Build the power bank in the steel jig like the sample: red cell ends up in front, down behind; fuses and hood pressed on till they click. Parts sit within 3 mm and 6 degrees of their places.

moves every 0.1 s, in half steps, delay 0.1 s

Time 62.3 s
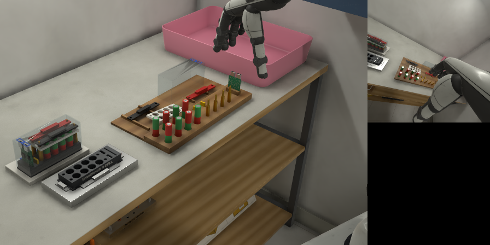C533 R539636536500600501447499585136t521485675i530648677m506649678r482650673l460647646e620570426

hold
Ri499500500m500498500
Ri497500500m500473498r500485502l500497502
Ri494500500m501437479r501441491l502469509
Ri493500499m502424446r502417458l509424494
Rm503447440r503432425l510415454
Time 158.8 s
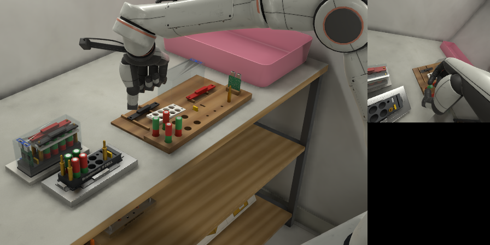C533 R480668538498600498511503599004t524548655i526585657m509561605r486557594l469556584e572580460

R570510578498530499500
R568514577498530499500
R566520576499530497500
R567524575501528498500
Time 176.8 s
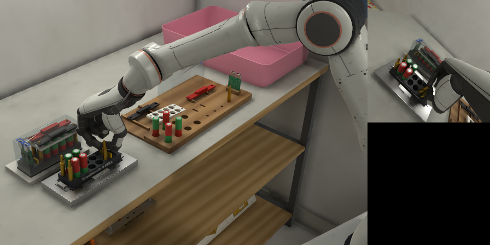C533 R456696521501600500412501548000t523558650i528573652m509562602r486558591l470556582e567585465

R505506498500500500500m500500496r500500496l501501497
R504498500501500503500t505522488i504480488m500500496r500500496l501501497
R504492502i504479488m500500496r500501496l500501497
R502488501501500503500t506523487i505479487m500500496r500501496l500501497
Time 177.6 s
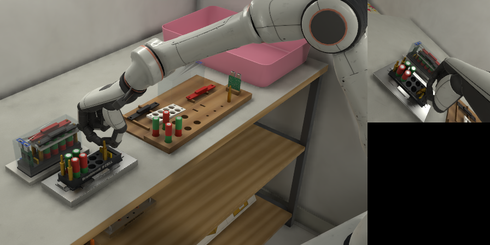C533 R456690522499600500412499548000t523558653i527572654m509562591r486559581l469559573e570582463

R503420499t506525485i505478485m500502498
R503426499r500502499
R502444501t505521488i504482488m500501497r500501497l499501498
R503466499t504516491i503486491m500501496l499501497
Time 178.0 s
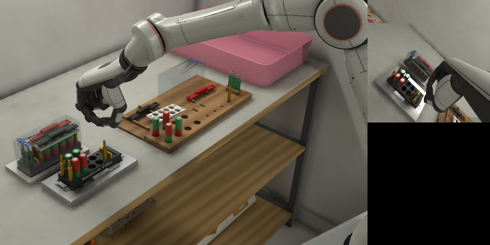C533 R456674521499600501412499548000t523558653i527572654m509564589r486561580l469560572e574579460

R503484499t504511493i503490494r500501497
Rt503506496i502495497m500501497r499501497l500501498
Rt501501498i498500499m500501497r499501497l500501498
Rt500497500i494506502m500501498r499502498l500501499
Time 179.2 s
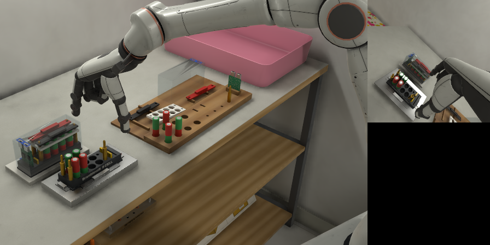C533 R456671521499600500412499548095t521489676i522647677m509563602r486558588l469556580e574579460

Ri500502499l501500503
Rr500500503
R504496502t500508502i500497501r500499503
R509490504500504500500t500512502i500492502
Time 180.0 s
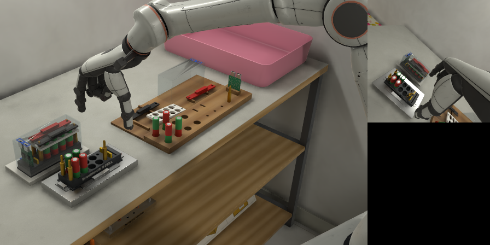C533 R461669524499600501416499554075t522500677i522631678m509562606r486557593l470556585e578577459

R552496530500524500500t500511500i500488500
R554500531500524500500t500510500i500488500
R556502532502524501500t500510500i500488500
R555504529502524501500t500509500i500488500
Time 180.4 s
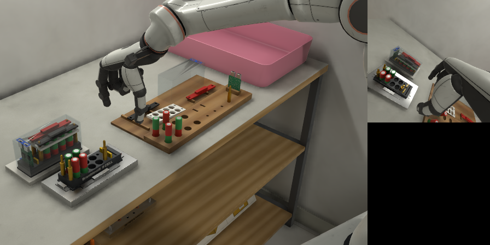C533 R472669531498600501426498568054t522513677i522616678m509562606r486557593l470556585e584574457

R555504529503524499500t500509500i500488500
R553506529503522499500t500509500i500488500
R553508529501522498500t500510500i500488500
R551510528501522498500t500510500i500495500
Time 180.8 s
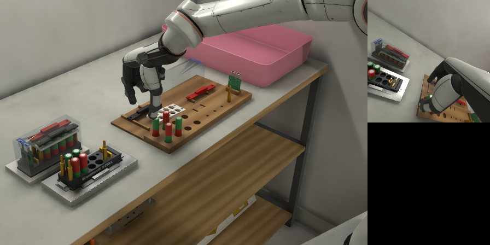C533 R483670537497600502439496579035t522525677i522600678m509562606r486557593l470556585e588573455

R552512530503522499500t500511500i500496500
R551512528503522499500t500504499i500494499m499500499
R551512528503522499500t501517496i502479495m500500496r500500497l500500497
R547516526501522498500t500503500i499500500m499500500r500500501l501500500
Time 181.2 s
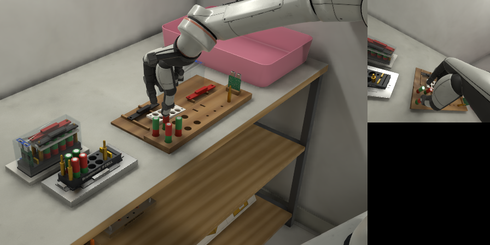C533 R494673544497600503454496588020t522536676i522592678m509562605r486557593l470556584e591572455

R544518524501520498500t500509499i500495499m500500499r500500499l501500499
R537520519503516499500t499495502i498510503m500500502r500500502l500500502
R530520516502512501500i499506501l500500501
R519520511500508500500i499507501
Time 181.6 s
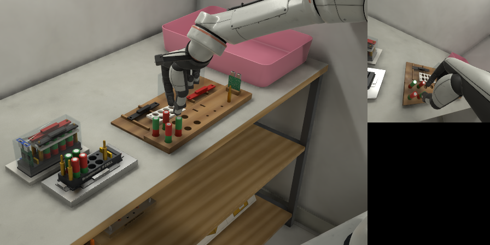C533 R503677549498600504466495594012t521542676i522590678m509562604r486557593l470555584e592572456

R509516504501504498500
R504508500m499500500
Ri500501500
hold
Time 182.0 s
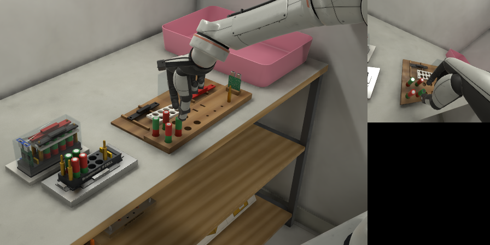C533 R504681550498600504469495595018t521539677i522593678m509562605r486557594l470555585e591573456

Ri500501500
R502500501i500501500
R502508501m499500500
R502516501
R503520499i501500500
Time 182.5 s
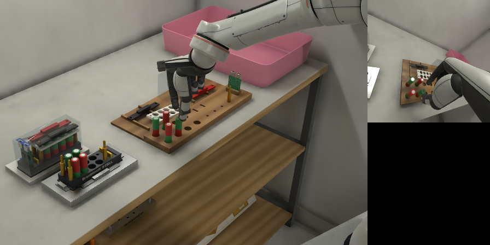C533 R504682550498600504469495595018t521539677i522594678m508562605r486557594l470555585e590573457

R504520500t500504500i500498500
R503518499t500503500i500499500
R503512499t501507499i501496499m499500498r500500498l500500498
R503506499t500501500i500498500m499500500r499500500l501500500
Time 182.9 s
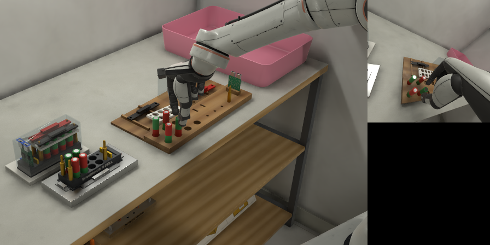C533 R504686550498600504469495595014t521542677i523592678m507562605r486557594l470555585e589574458

R503502499t500504499i501498499m499500500r500500499l501500500
Rt500498500i500502500m499500501r500500501
Rt500501500i500501500
Rt500505499i501497500m499500497r500501498l500500498
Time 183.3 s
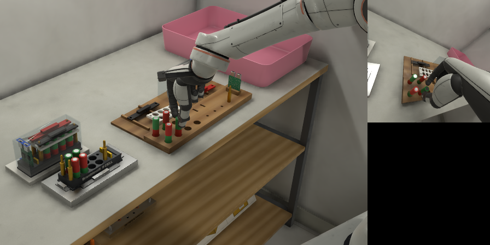C533 R505687550498600504469495595011t521544676i524591677m506562605r486557594l470555584e589574458

Rt500504500i500500501m499500500r500500501l500500501
Rt500503501i500500501r500500501l500500501
Rt500502501i500499501m499500502
Rt500503500i501496500
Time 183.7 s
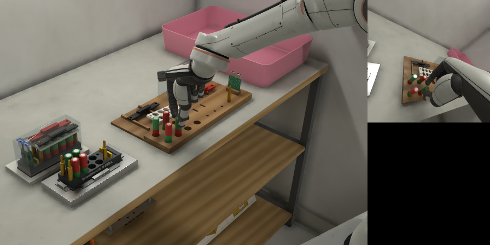C533 R504687550498600505469495595006t522548677i525590679m505562605r486557594l470555585e589574458

Rt500505500i501494500m499500501
Rt500505500i501494500
Rt500501499i500498499
R502500501t500505498i499494498m501500498r500500498l500500499
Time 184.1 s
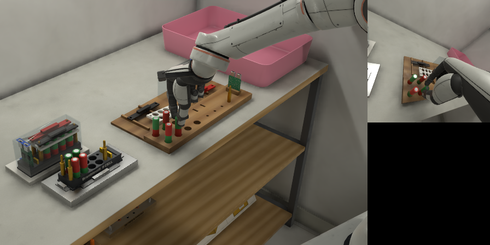C533 R504687550498600505469495595002t522551677i527587679m505562606r486557594l470555585e589574458

Rt501510496i499490496m502499495r500500496l501500496
Rt501513496i499489496r500500496l501501496
Rm502500495r500500496l501501496
Ri500489496m501500495r500500496l501501496
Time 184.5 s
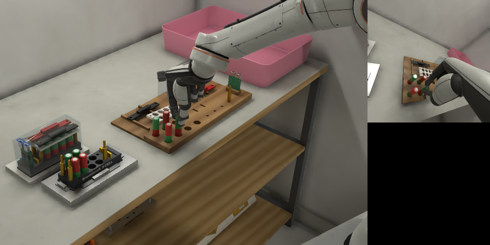C533 R504687550498600504469495595000t521552676i525585678m507561600r486557589l470556580e588574459

Rr500500496
Ri500489497m501500496r500501496l500501497
R503496499m501500496r500501496l500501497
R503486499m501500496r500501496l500501497
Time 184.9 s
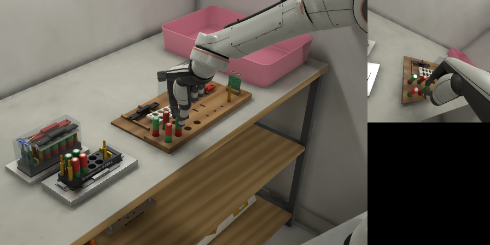C533 R504687550498600504469495595001t521552676i524586678m509561595r486558584l470558576e589574459

R503474499i500489496m501500496r499501496l500501497
R501452498
R499436497m500502498r499502498l500501498
R491420491500496500500
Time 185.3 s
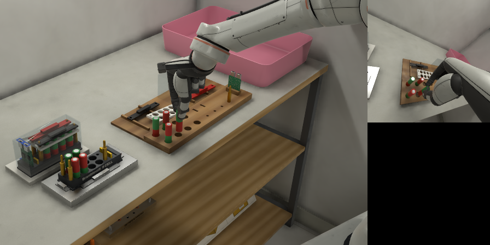C533 R504678550498600505469495595001t521551676i522585678m510562591r486559580l469559573e592572456

R477410483500490500500m500502498r500502499
R458420466498484499500
R438436452498480499500
R426456446500476500500
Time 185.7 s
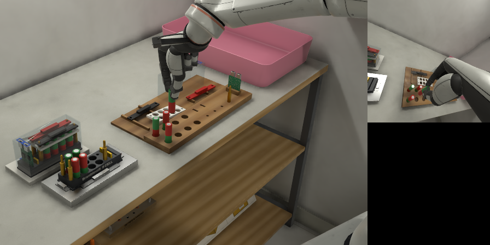C533 R496662543498600504459495591002t521551676i522585678m510564589r486560580l469559572e594571452

R421468442500474500500
R421480442500474500500t500512496i502488497
R417488440499472502500
R418498439499472502500
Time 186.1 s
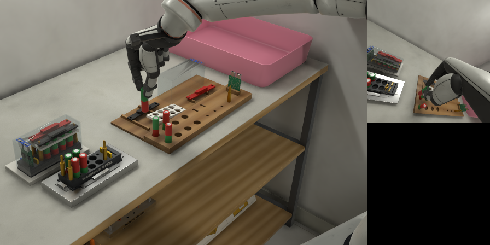C533 R478657531498600505442495581002t520552676i522586678m510564589r486560579l469559572e589572452

R418506439498472504500
R417516440498472504500
R421526442499474502500
R427540447499476502500
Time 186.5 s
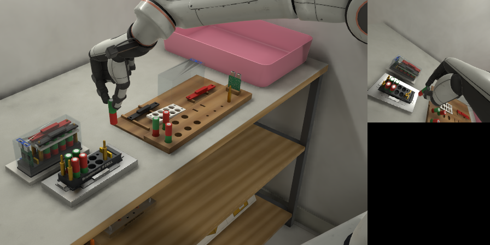C533 R459660518498600504426495568002t519552676i522586678m510564589r486560580l469559572e580575454

R436552453498478504500
R456560467498484504500
R476558480498490504500
R491546491
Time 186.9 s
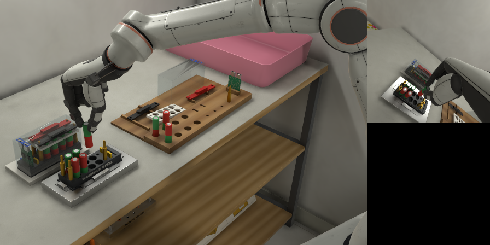C533 R448672510497600503418496558002t519552676i522586678m510564589r486560579l469559572e572579455

R499528497
R503512499
hold
hold
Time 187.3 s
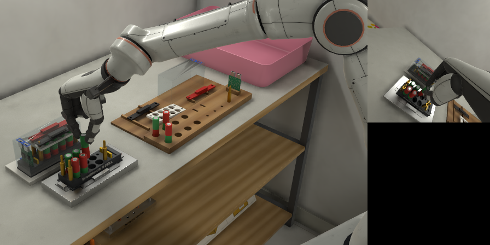C533 R448676510496600503418495557002t519552676i522586678m510564589r486560579l469559572e571580456

Rt500511497
hold
hold
R503500499
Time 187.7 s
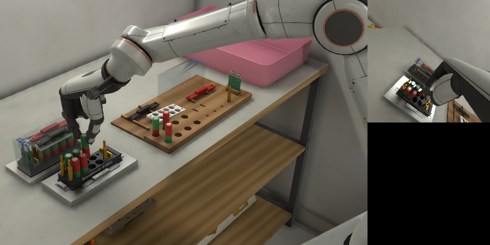C533 R448676510496600503418495558002t518551676i522585678m510564588r486560579l469559572e571580456

R502504496500500504500
R502508495500500509500
R502508496
R503508499
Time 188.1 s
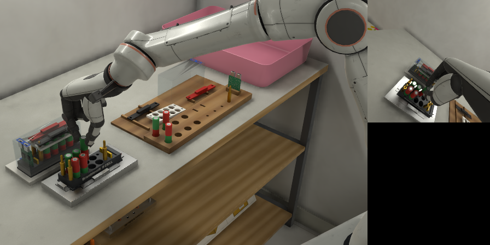C533 R447678509492600503419492558002t518551676i523585678m510564588r486560579l469559572e571579455

R503508499499500502500
R503506499
R503504499
R503504499
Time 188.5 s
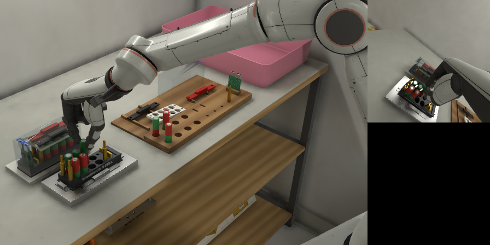C533 R447680509491600503419491558002t518551676i523585678m510564588r486560579l469559572e571580456

R504508500
R503508499
R502508501
R502508501
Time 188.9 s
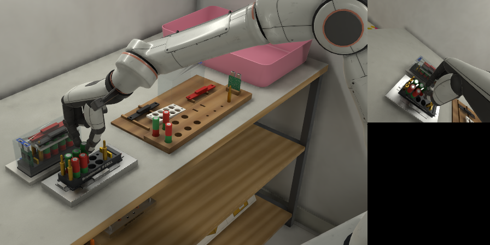C533 R447682509491600502419492558002t518551676i523585678m510564588r486560579l469559572e570580456

R503506499
R503504499
R503502499
hold
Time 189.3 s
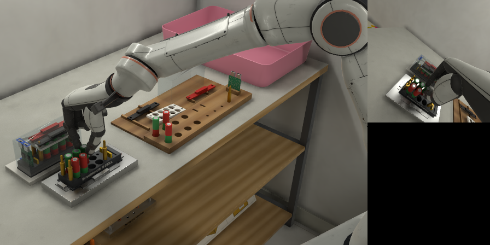C533 R447684509491600503419491557002t518551676i523585678m510564588r486560579l469559572e570580456

hold
Rt501506498i501494498
Rt500499500i500499500
Ri500501500
Rt500499500i500502500
Rt500498500
Rt500497500i499502500
Rt502494500i499504500m500498506r500500504l501498504
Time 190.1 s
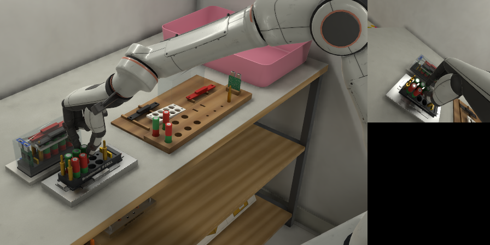C533 R447684509491600503419491558006t517549676i523588678m510564589r486560579l469559572e570580456

Rt503495500m500499506r500498505l500498505
Ri500501500m499499511r500496506l501498508
Rm499500507r500498507l501498506
R502492501m500500504r500499506l500500504
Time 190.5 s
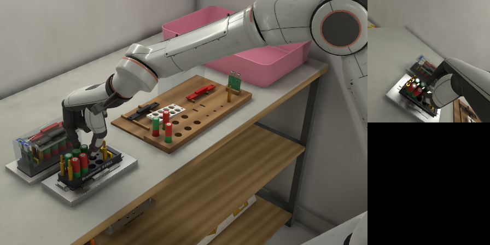C533 R447684509491600503419491558012t520543676i522592678m509562598r486557586l469557579e570580456

R503482499t501499501m500500503r500501505l500500502
R505464502m500500503r500500503l501500503
R511444509500502500500t501500500m500500503r500500503l501500502
R526434525501506498500m500500503l501499502
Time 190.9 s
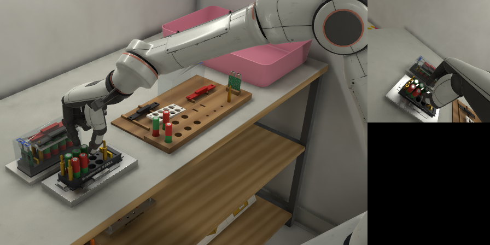C533 R448679509491600503419491558013t521543677i522591678m509562602r486557592l470556583e572579455

R545434540501510498500m500500503
R558440555501512498500t500494500i499505500
R566452563499514497500t500489500i499510500
R570468569499514497500t500484500i499515500
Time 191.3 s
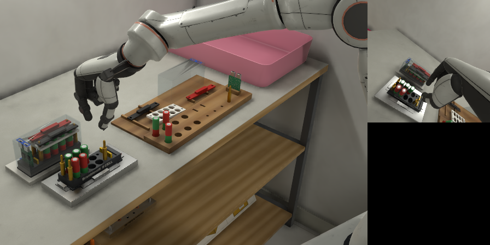C533 R458665519492600504424491564017t521540677i522594678m509562605r486557594l470555585e581575455

R572480573499516497500
R576488574499518497500t500506500i500495500
R575496572502516496500t501515499i501487499m500500498r500500498l500501498
R577506572502516496500t500507500i500496500m499500500r499500500l500501500
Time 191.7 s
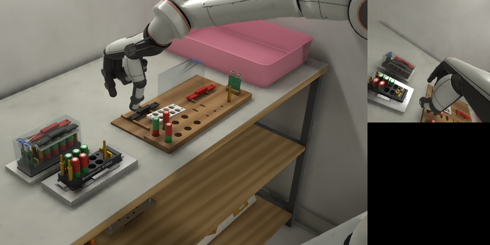C533 R474662535494600503432493573027t521533677i521601678m509562605r486557594l470555585e587574456

R574516573502516496500t500502500i500496500l500500501
R571528572501516498500t500501500i500497500m500500501l500499500
R564544562499514497500t500499500i500498500l500499500
R554554551502512496500t500502500i500497499r501500500l501500500
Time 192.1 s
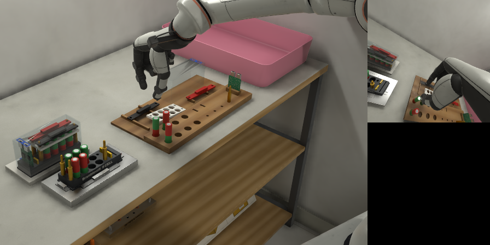C533 R489667550495600503441494580018t522539676i522594678m509562605r485557594l469555584e589574459

R537560534502508496500t499500500i499500500
R519552515501504498500
R508538506t500499500
R504520500
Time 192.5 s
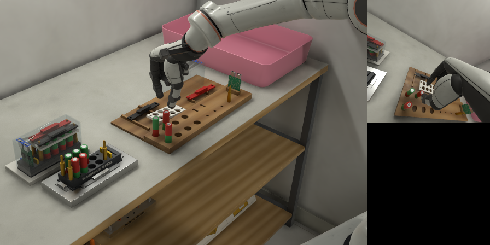C533 R496678557497600503445496583018t521539676i521595678m509562605r486557594l470555584e587575463

Ri500499500
hold
hold
hold
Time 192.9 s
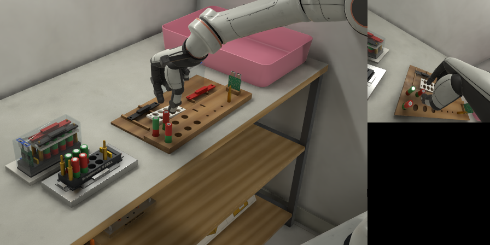C533 R496680557497600504445495583018t521539676i521594678m509562605r486557594l470555584e587575463

R503508499
R503516499
R503522499
R503520499t500502500i500496500
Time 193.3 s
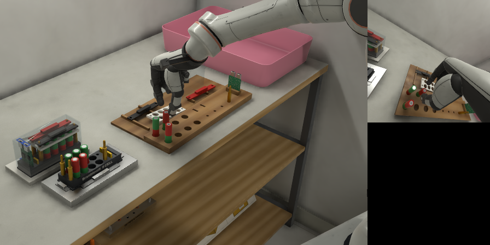C533 R496683557497600504445495583018t521539676i521594678m509562605r486557594l470555584e586576464

R503518499t500501500i500497499
R503512499t501505499i501494498m500500498r499500498l500500499
R503508499t500503500i500498500m500500501r499500500l500500501
Rt500502500i500498500m499500500l500500499
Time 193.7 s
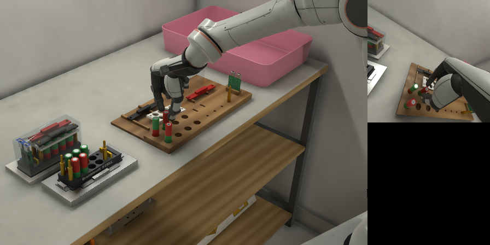C533 R496687557497600504445495583012t522542676i522589677m509562604r486557593l470555584e585577465

R502500501t500505499i500494499m500500497r500501497l500501497
Rt500499500i500501500m500500501r501500500l501500500
Rt500502500i500499500m500500501r501500500l501500500
Rt499498501i499502501m500500503r500500502l500499502
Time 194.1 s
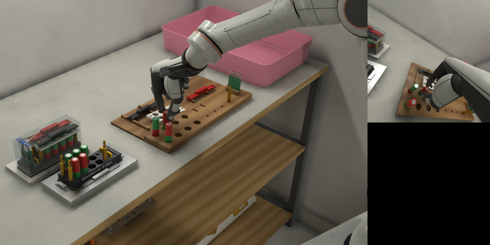C533 R496687557497600504445495583009t522544676i522588677m509561605r486557593l470556583e584577465

Rt500502501i500498501l500500501
Rt500503501i500497501
Rt500505500i500495500
Rt500505500i501494500
Rt500505500i501494500
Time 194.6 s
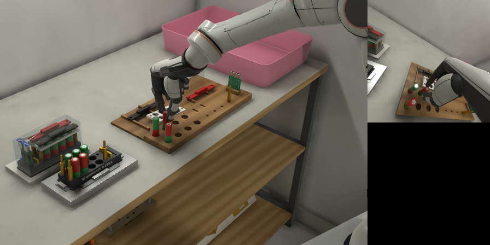C533 R496687557497600504445495583005t522547677i522585678m509561606r486557594l470556584e584577465

Rt500504499i501496499m500500499
Rt500508497i501492497m500500496r500500497l500500497
Rt501513495i502488495m500499495r500500496l501501496
Rm500500495r500500496
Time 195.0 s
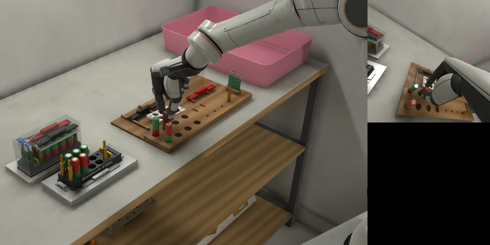C533 R496687557497600504445495583003t522548677i523583678m509562603r486557592l470556583e584577465

Rt501513496i502487496m500500495r500500496l501501496
Rm500500495r500500496
Rm500500496r500501496l500501497
Rm500500496r500501496l500501497
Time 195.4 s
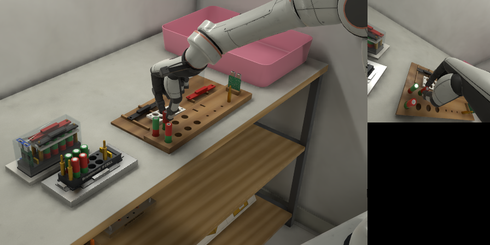C533 R496687557497600504445495583002t522549676i523583678m509561597r486557587l470557578e584577465

R503490499m500500496r500501496l500501497
R503478499m500500496r499501496l500501497
R503458499m500501496r499501497l500501497
R501440498
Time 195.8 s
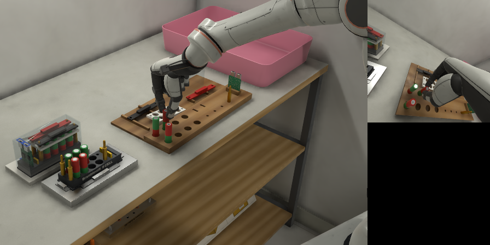C533 R496684557497600504445495583002t522549676i523583678m510562592r486558582l469559574e586576464

R495422491500502500500m500502498r500502498
R486408478500506500500
R472410461500512500500
R453422444500516500500
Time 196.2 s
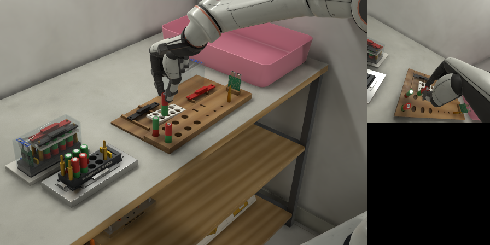C533 R494667554497600504448495585003t522549676i523583678m510564589r486560580l469559573e590573458

R442438430499520497500
R438454423499522497500
R435466420500524500500
R433478417500524500500
